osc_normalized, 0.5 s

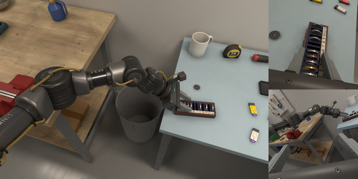R 440 -92 232, 14 99 -7, 93 -15 -34, 110. L 762 363 39, 64 -42 -64, -55 -84 0, 39. Camera 412 110 708, 24 51 -83, 89 -45 -2

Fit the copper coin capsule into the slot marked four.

[0.000, 0.000, 0.000, 0.000, 0.000, 0.000, -1.00, -0.001, 0.003, 0.068, 0.000, 0.000, 0.000, 0.24]
